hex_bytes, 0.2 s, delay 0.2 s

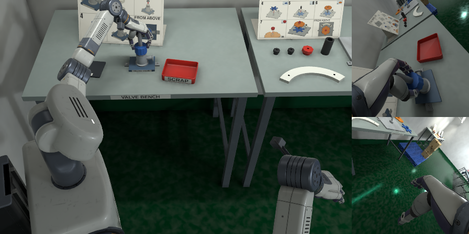R 348 809 456, 0 100 0, 93 0 36, 96, tips 15 -12 123, 21 106 124, 4 106 125, -13 107 122, -28 104 102. L -156 936 1286, 0 100 0, -96 0 -29, 47, tips 15 -15 124, 24 -77 125, 6 -77 125, -10 -40 61, -21 -40 55. Base. Camera 1046, 0 74 67, 100 0 0

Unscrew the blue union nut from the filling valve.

8008008008008008000008008008008008008008008008008008008008008008008008008008038052DAA817FA8678138047CE8028057D380E8008008007FF7FD7F4800800800
